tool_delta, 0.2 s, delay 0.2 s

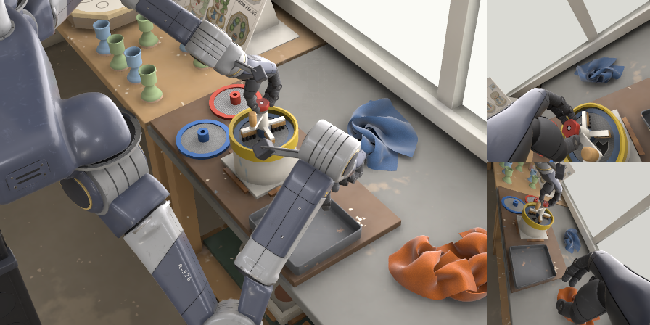R 83 953 899, 0 100 0, 22 0 98, 28, tips 15 25 124, 23 68 125, 6 68 125, -10 40 66, -21 39 60. L -25 1049 1256, 1 100 -1, -70 0 -72, 22, tips 15 -28 124, 24 -64 125, 6 -66 125, -10 -43 56, -22 -41 51. Base. Camera 1253, -4 70 72, 100 6 0

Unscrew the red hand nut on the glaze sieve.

R500500500500500500501t500500500i500500500m500500500r500501501l500500500 L499500500500499396486t502478493i498510497m500513495r500500500l500500500 B500500500
